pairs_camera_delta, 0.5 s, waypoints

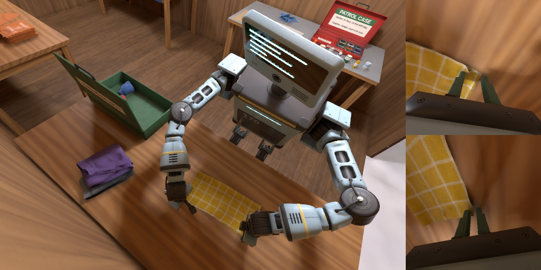R -94 302 908, 2 44 90, -57 74 -36, 15. L 186 437 854, -10 57 82, -36 74 -56, 38. Base. Camera 941, 11 -58 -81

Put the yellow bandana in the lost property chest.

R: position x=-4 y=-2 z=-12 rotation rx=-5.1 ry=-1.6 rz=+3.7 grip=+3 | L: position x=-8 y=+12 z=-17 rotation rx=-0.7 ry=-0.1 rz=+0.0 grip=+3
